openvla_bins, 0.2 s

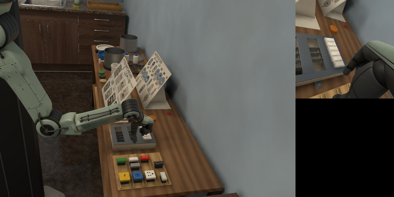R -43 187 1285, -10 86 50, 54 -38 75, 32, tips 20 21 149, 20 91 150, 8 52 90, -13 48 80. Base. Camera 927, 12 -86 -49

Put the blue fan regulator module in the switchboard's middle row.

129 142 104 132 103 114 69 128 128 128 128 128 128 128 128 128 128 128 128 128 128 128
